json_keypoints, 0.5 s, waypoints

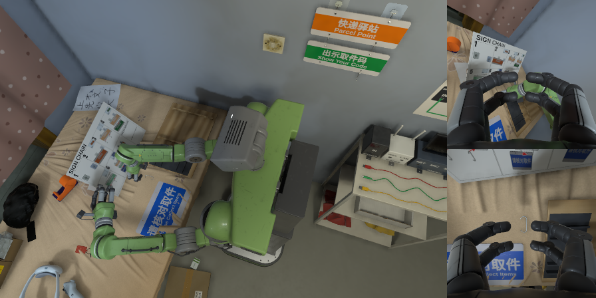R 631 24 92, 10 0 -99, -1 -100 0, 29, tips 18 -23 130, 18 22 130, -18 22 130, -18 -22 130. L 602 208 383, 62 -74 -25, -43 -59 69, 11, tips 18 14 130, 18 -13 131, -18 -13 130, -18 14 131. Base. Camera -37 332 1416, 20 -38 -90, -94 -32 -7
{"right": {"points": [618.9, 24.1, 211.2, 631.4, 48.6, 91.9, 631.2, -0.2, 91.8], "thumb": [18.4, -22.8, 130.2], "index": [18.4, 21.9, 130.4], "middle": [-18.4, 21.8, 130.2], "ring": [-18.4, -21.6, 130.2]}, "left": {"points": [527.2, 297.2, 413.7, 595.0, 199.0, 393.8, 608.1, 217.1, 372.7], "thumb": [18.4, 13.8, 130.1], "index": [18.4, -12.9, 130.6], "middle": [-18.4, -13.4, 130.3], "ring": [-18.4, 13.7, 130.7]}, "base": [0.0, 0.0, 0.000]}

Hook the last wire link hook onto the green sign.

{"right": {"points": [642.1, 20.9, 117.7, 649.6, 44.7, -2.2, 649.3, -4.4, -1.9], "thumb": [18.4, -22.5, 130.0], "index": [18.4, 22.9, 130.7], "middle": [-18.4, 22.7, 130.3], "ring": [-18.4, -22.4, 130.4]}, "left": {"points": [527.2, 297.5, 414.0, 594.9, 199.3, 394.1, 608.2, 217.6, 372.9], "index": [18.4, -12.8, 130.7], "middle": [-18.4, -13.3, 130.2], "ring": [-18.4, 13.3, 130.7]}, "base": [0.2, 0.0, 0.000]}
